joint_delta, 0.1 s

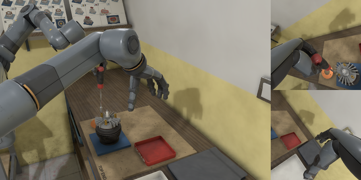R joints 68 111 -45 119 112 -65 13, 514 -336 418, 0 1 -100, 94 35 0, 96, tips 17 -13 122, 29 106 123, 6 107 125, -18 107 121. L joints 122 61 -90 126 91 -94 118, 494 56 385, 0 0 -100, -85 -53 0, 20, tips 17 -28 123, 25 -68 125, 6 -61 122, -13 -42 57. Torso joints 724. Base. Camera 223 -862 738, 40 81 -43, 89 -45 -2

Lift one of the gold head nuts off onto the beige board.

R500502500501502501499500t500500500i500500500m500500500r500500500 L499499499502498500502485t503486496i499511497m500502499r500500500 B500500500
